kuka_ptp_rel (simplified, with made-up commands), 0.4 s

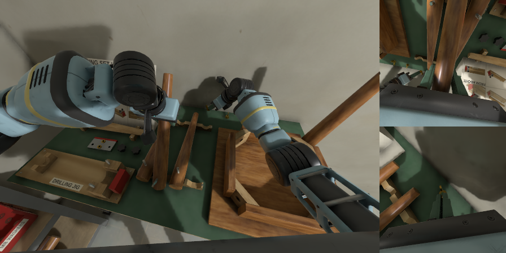R joints 85 7 -21 52 40 -73 148, 748 -142 57, 42 40 -81, 70 -72 0, 3. L joints 116 28 -78 115 67 -93 68, 512 59 208, 41 -10 -91, 27 96 1, 37. Torso joints 360. Base. Camera 209 -4 519, 66 -3 -75, -5 -100 0

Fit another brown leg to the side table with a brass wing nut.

R: PTP_REL {A1 -0.93, A2 0.54, A3 -1.50, A4 4.75, A5 -1.88, A6 -0.89, A7 0.41}
R: GRIP(0.0)
L: PTP_REL {A1 4.01, A2 2.64, A3 5.88, A4 10.62, A5 8.32, A6 -5.37, A7 5.81}
L: GRIP(31.8)
